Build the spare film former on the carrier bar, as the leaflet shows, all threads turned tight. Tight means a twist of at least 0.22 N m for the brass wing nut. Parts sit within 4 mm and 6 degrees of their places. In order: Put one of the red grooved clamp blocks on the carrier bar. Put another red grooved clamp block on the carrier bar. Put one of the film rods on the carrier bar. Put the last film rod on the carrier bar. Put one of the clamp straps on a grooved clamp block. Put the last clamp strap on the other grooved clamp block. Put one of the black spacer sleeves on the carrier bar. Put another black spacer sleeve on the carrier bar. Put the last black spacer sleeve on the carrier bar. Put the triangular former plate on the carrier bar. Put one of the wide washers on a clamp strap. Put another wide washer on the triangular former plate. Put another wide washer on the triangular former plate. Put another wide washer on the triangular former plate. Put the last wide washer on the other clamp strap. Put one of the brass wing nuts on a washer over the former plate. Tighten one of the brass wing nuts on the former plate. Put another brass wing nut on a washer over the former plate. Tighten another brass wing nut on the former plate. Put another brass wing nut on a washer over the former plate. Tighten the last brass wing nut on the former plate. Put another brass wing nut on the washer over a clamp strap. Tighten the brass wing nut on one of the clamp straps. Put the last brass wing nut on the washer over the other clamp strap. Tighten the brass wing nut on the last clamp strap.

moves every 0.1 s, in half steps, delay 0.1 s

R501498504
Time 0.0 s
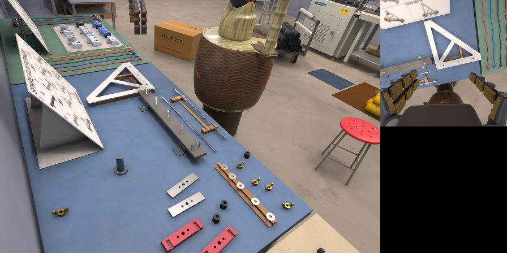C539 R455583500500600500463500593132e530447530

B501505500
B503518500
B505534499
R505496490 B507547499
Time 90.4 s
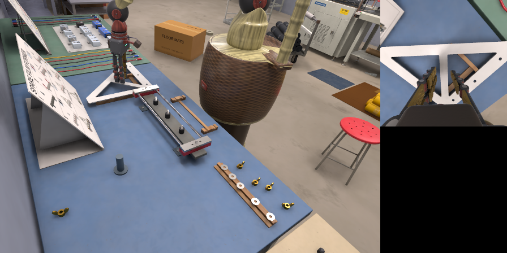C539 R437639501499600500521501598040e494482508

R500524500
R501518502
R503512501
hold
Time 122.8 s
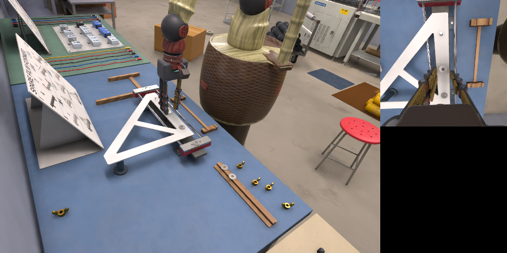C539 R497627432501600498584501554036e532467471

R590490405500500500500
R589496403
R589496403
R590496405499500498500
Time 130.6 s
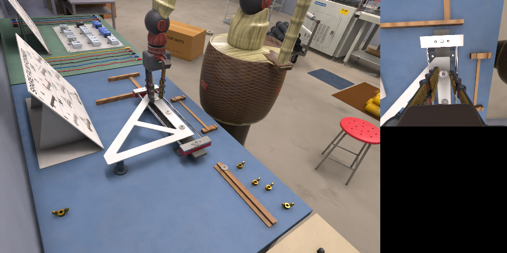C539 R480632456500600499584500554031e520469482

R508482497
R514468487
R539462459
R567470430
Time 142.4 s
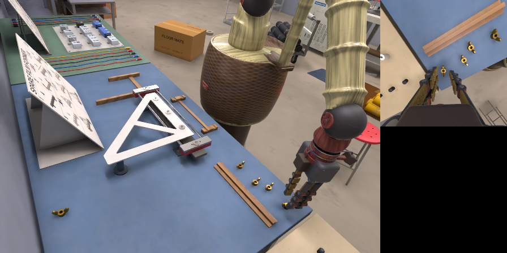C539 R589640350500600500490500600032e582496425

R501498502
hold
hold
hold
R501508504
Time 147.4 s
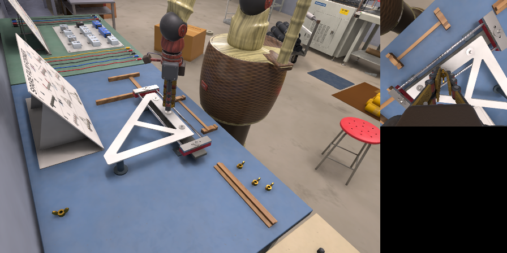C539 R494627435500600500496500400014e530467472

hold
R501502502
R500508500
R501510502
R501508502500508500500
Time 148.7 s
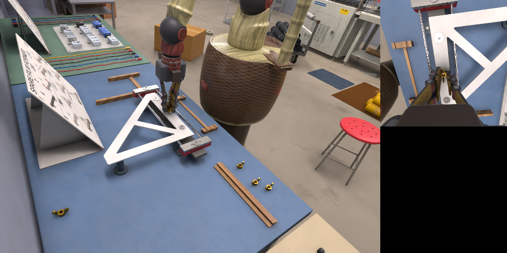C539 R494630435500600500408500462014e529469471

R499496504500620500500
R501496504502612499500
R501494504502574499500
R501490504500532500500
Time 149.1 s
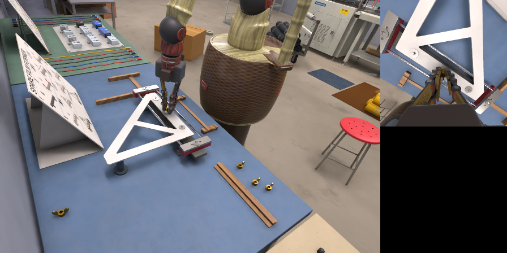C539 R494630435500600500409500541014e529469471

hold
hold
R501496504500500500500
hold
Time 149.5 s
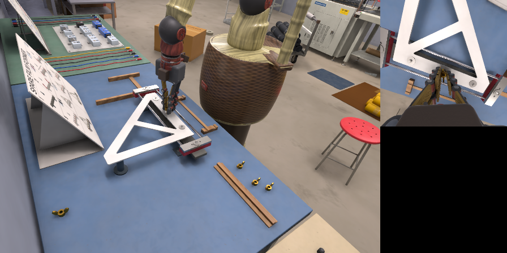C539 R494630435500600500416500554014e529469471

hold
hold
R501496502500500500500
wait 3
R501496502500500500512
hold
hold
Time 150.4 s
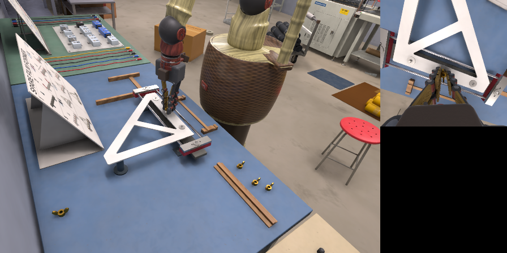C539 R494630435501600500416500555014e529469471

hold
hold
hold
hold
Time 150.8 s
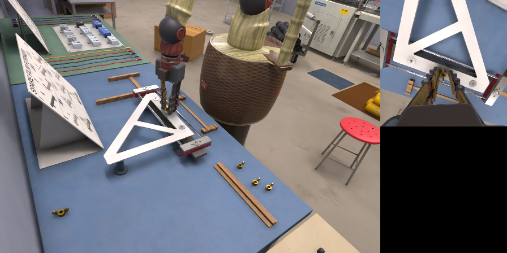C539 R494630435501600500416500555026e529469471

R501490504
R501476504499498503500
R501468504
R503468503498498501474
R511478496
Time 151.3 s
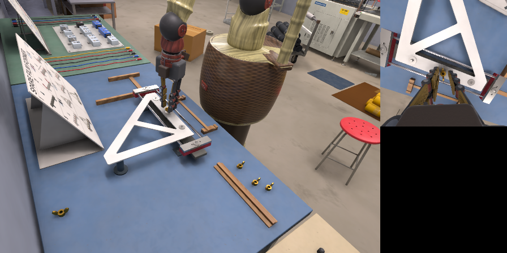C539 R493626435499600500416500554026e531467473

R517488481
R524500473
R528508471
R502514474
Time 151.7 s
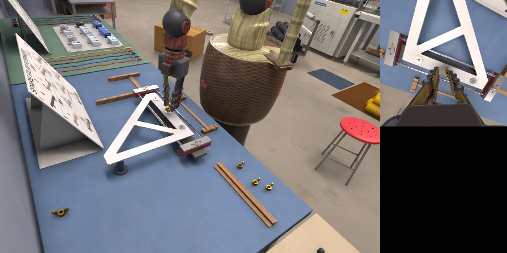C539 R497624432500600500416500554022e533466472

R455520475
R425518498
R426510532
R465500563
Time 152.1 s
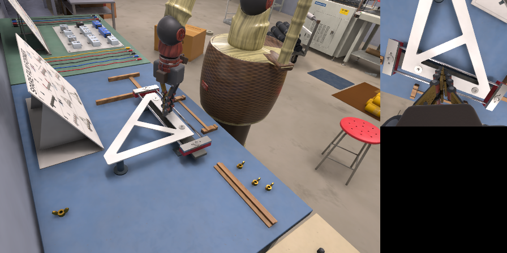C539 R490628427500600500416500554000e528470468

R509494580
R548494578
R569496565
R569498521
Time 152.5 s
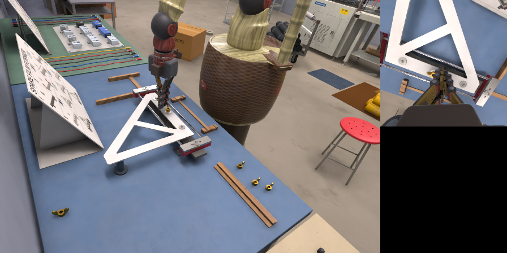C539 R489629441500600499416501554000e527468475

R563500474
R537500436502500499500
R505498418
R466496427
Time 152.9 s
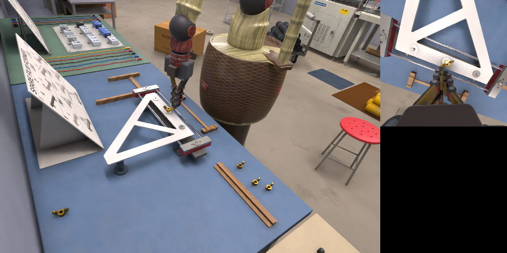C539 R501629438499600500416499554000e533467473

R436498450
R422496489
R428496529
R463496564
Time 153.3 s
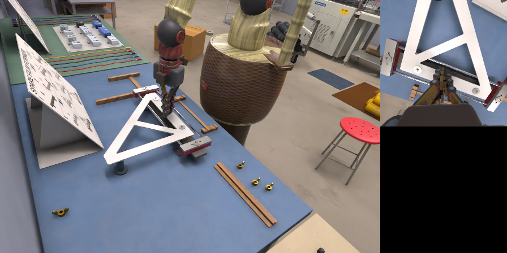C539 R491629427500600500416500554000e528471468

R507496580
R548496578
R568496563
R569496521
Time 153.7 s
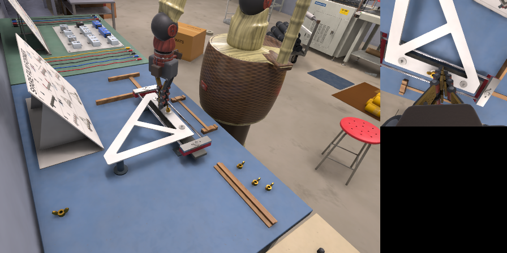C539 R489629441500600499416501554000e527468475

R562500476
R536500439
R506498420
R466496427
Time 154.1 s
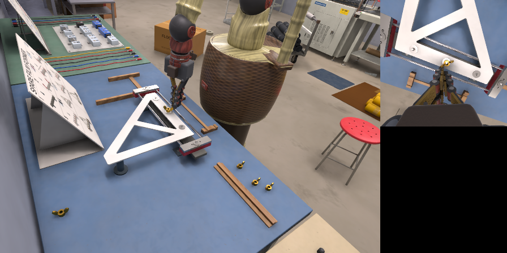C539 R501629438499600500416499554000e533467472

R435498448
R421496487
R428498529
R463496564
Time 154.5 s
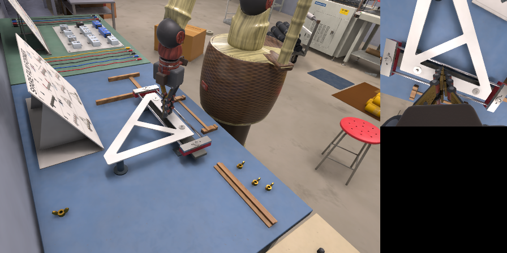C539 R490630427500600500416500554000e528471467

R507494580
R548494578
R569496565
R569498523
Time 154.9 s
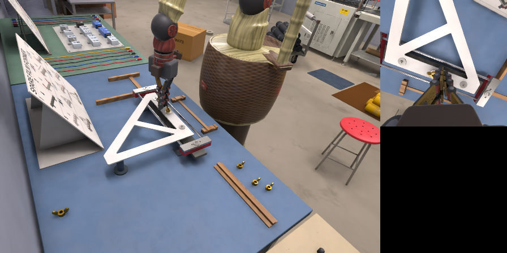C539 R489629440500600499416501554000e527468475

R562500476
R538500438
R506498420
R468498426
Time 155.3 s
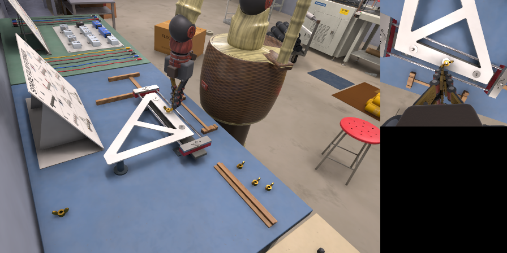C539 R501630438499600500416499554000e533467472

R435498448
R421496487
R428496529
R463496564
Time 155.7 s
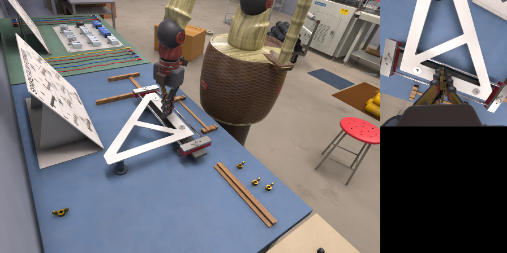C539 R490630427500600500416500554000e528471467

R505496581
R546496579
R567496566
R569496523
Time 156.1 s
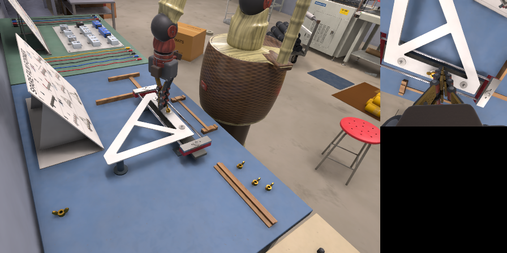C539 R489630441500600499416501554000e527469474

R564500478
R540500438
R506500420
R467498424
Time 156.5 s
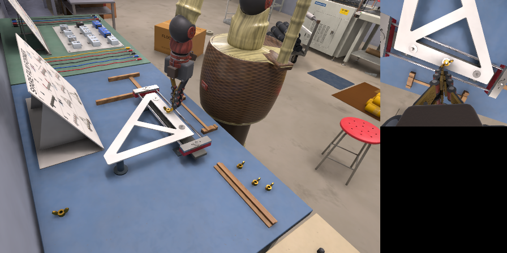C539 R501630438499600500416499554000e533467472

R437498448
R423494484
R428496529
R463496564
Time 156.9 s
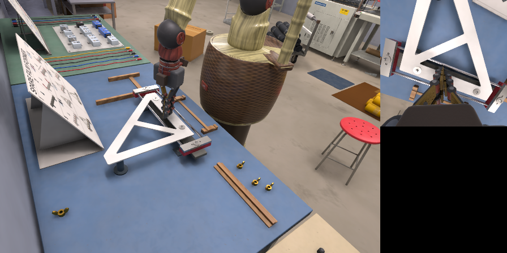C539 R491630427500600500416500554000e528471467

R505496581
R546496579
R567496566
R554486540
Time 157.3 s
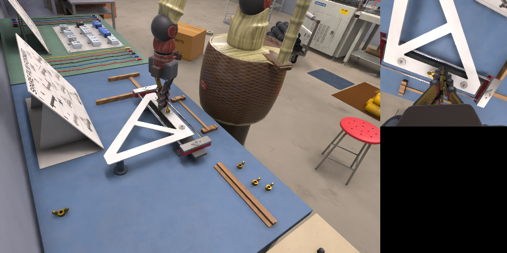C539 R489630441500600499416501554000e526469474

R528472520502500499526
R502468493
R491478469
R491492456
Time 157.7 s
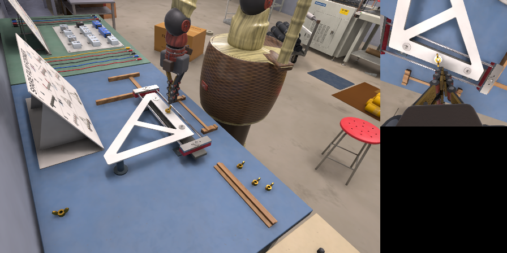C539 R496626445499600499416500554000e532464478

R489496451
R491496463
hold
hold
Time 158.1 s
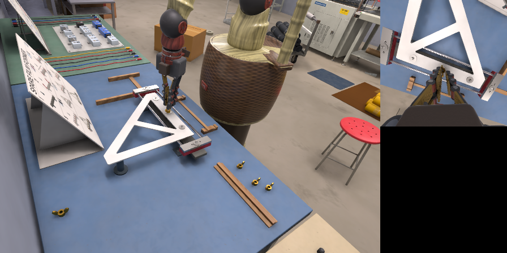C539 R494626436500600500416500554015e531466473

hold
hold
hold
hold
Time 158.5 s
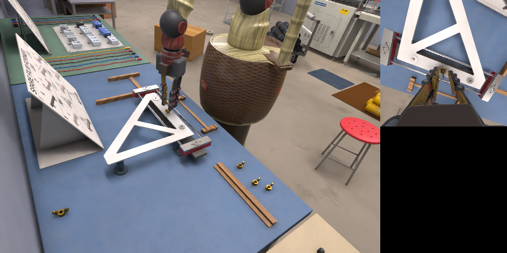C539 R494625436500600500416500554026e531466473

hold
hold
R503508501
R503520501
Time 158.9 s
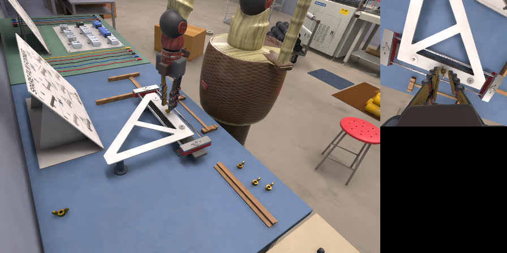C539 R494626435500600500416500554026e531466473

R503526501
R501522504500506500482
R501510502498538501500
R501502504499572503500
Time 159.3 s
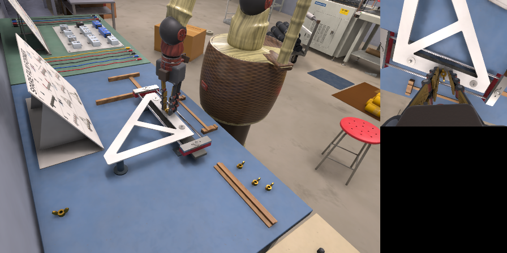C539 R494631435500600500418500557026e529469471

R501496504501578502500
R501496504500566500500
R501496502500558500500
R501496504500556500500
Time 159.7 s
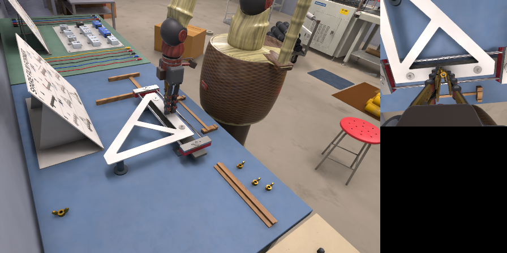C539 R494631435499600500455500589015e529470471

R501496504500554500500
R501496504500554500500
R501496504500554500500
R501496504500554500500
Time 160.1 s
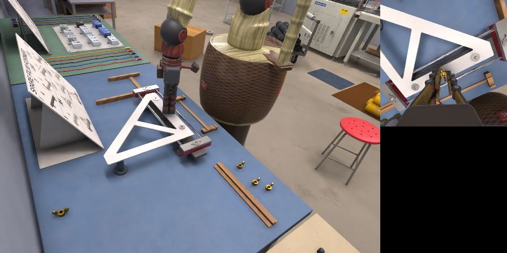C539 R494631435499600500492500600014e529470471

R501496504500556500500
R501496504500556500500
R501496504500556500500
R501496504501554502500
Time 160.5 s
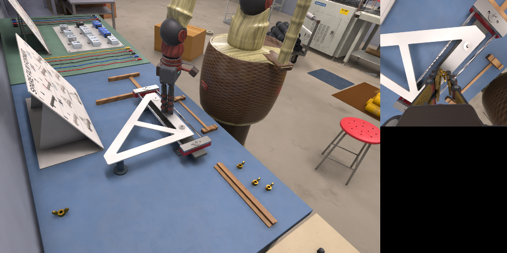C539 R494631435500600500530500595014e529470471

R501496504501554502500
R501496504500556500500
R501496504500556500500
R503496503500554500500
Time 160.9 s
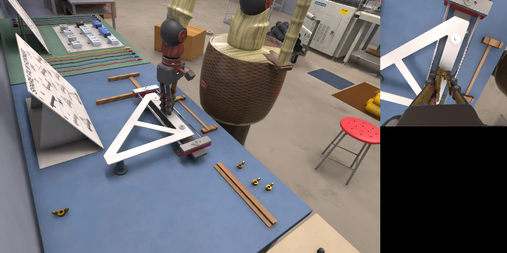C539 R494631435500600500563500577014e529470470

R503496503500542500500
R503496503500530500500
R504496505500522500500
R501496504500496500500
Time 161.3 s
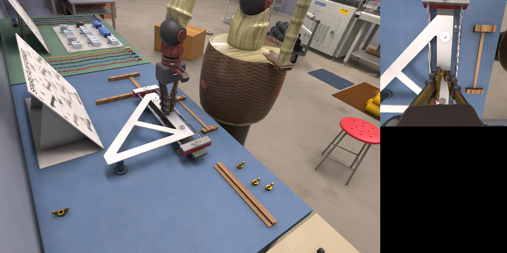C539 R494631435500600501581499559015e529470470

hold
hold
R503496501
hold
R503496501500498500511
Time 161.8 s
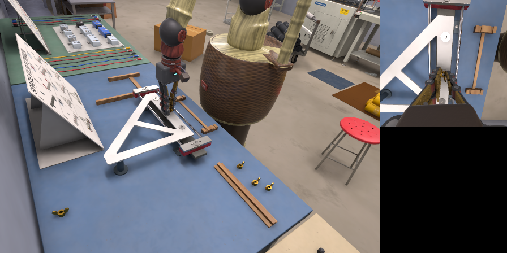C539 R494631435500600501579499561014e529470470

hold
hold
hold
hold
